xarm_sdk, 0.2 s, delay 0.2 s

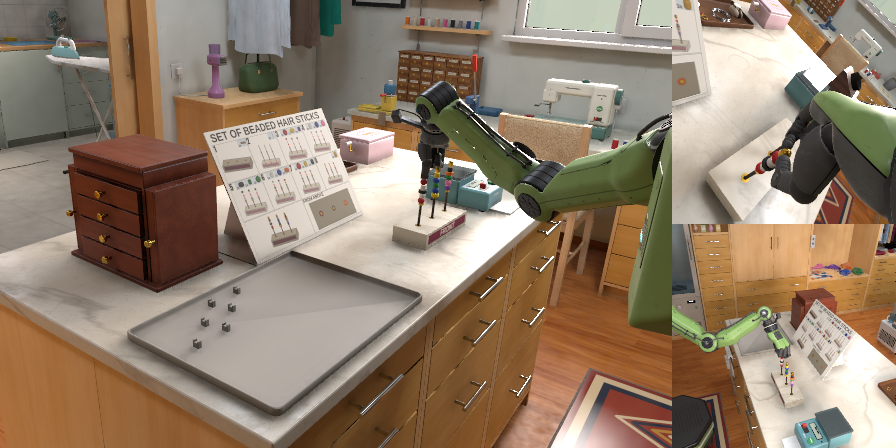R 549 -578 157, 0 0 -100, 21 -98 0, 2, tips 18 34 106, 19 57 108, 6 44 67, -10 40 59. Base. Camera 193 725 551, 38 -85 -36, -91 -42 4
arm.set_servo_cartesian([549.0, -578.3, 157.3, 180.0, 0.2, 12.1])
arm.set_gripper_position(14)
arm.move_thumb(17.8, 33.9, 106.4)
arm.move_index(18.9, 57.0, 107.8)
arm.move_middle(6.3, 43.8, 67.4)
arm.move_ring(-9.7, 40.3, 59.3)
base.move(0.0, 0.0, 0.0)

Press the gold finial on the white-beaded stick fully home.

arm.set_servo_cartesian([556.5, -572.2, 156.1, 179.9, 0.2, 14.1])
arm.set_gripper_position(4)
arm.move_thumb(18.0, 37.1, 105.0)
arm.move_index(19.4, 53.4, 106.4)
arm.move_middle(6.3, 44.3, 65.3)
arm.move_ring(-9.7, 41.3, 58.0)
